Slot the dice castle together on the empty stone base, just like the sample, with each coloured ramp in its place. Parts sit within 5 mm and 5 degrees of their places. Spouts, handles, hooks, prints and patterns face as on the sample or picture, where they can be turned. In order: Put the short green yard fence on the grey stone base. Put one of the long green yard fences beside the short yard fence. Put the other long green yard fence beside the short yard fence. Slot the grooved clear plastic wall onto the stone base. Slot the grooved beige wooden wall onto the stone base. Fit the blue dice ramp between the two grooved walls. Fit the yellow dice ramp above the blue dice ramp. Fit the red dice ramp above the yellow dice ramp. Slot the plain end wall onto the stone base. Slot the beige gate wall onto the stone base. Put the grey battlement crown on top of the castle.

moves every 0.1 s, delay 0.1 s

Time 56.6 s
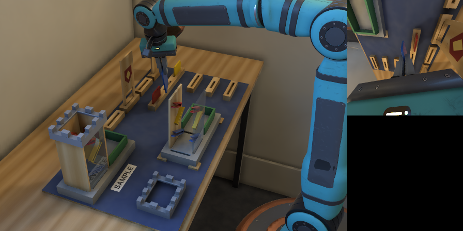C536 R494666541517597517401516504004

R487485437507482490500
R487486438507482490500
R486487438507482490500
R487486438506482489500
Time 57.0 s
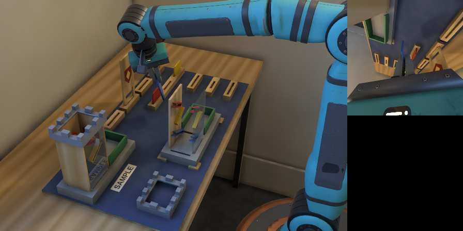C536 R490661519523592530405529485004

R487486437506482489500
R487486437506482489500
R490487437507482490500
R493487438507482490500
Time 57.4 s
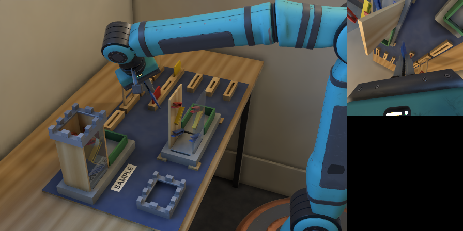C536 R485657498527586544415543468004

R500489439507482489500
R506490441507482488500
R516493446507483487500
R525496451507484486500
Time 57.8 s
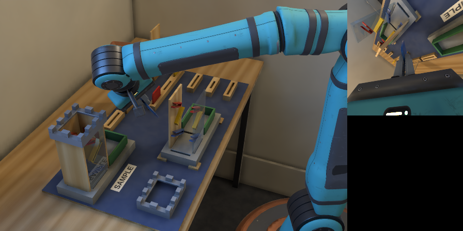C536 R485653477526577558430557456004

R533502459507485485500
R536509467507486484500
R533517476507487483500
R526525483507488481500
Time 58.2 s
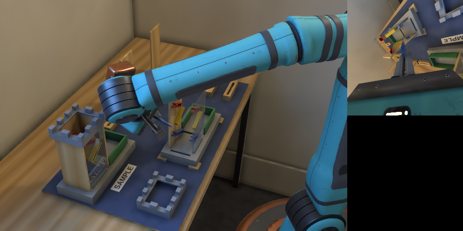C536 R496654463527567569451572451004

R518530490507489481500
R511533497506491482500
R508531504504493486500
R507527511503495490500
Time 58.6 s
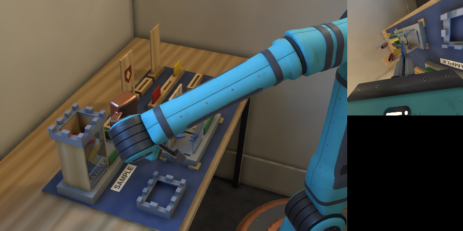C536 R502665459531554578474584453004

R507519513
R506511512
R504505508500500499500
hold
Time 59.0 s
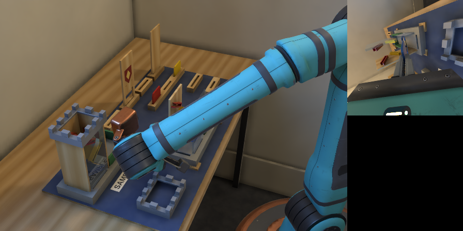C536 R503672463532550581481587454004

hold
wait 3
R501499501
R502499502
hold
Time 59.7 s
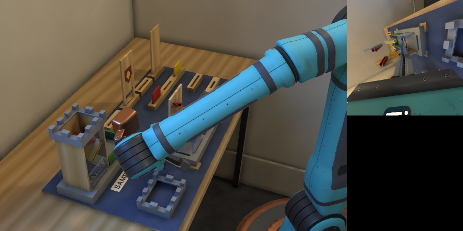C536 R503672464532550581482587454004

hold
hold
R502500501
R503501503
R504502506
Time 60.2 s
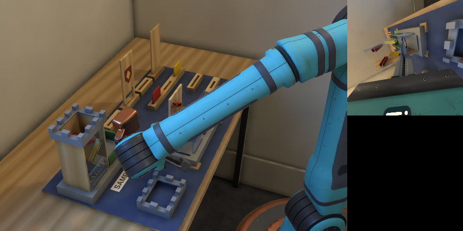C536 R504672464532550581482587454004

R505503508
R505505510
R506506512
R507508515
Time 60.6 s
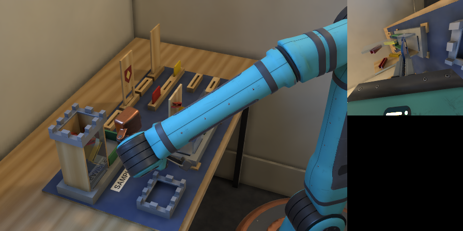C536 R505674467532550580482587454004

R508509517
R508510518
R509510519
R509510519
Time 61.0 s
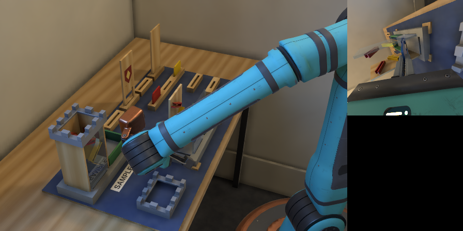C536 R507677473532550580482587454004

R509511519
R509511519
R508510519
R507508516
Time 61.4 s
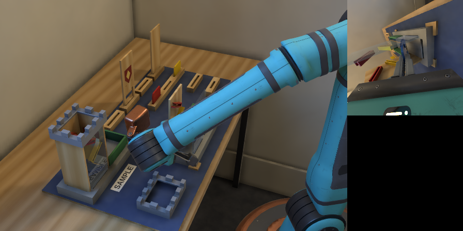C536 R510681479532550580482587454004

R506506512
R503503506
hold
hold
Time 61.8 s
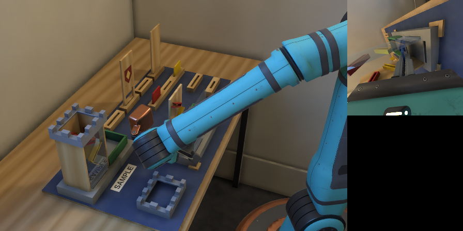C536 R511684483532550580482587454004

hold
R501499500500500500515
hold
hold
hold
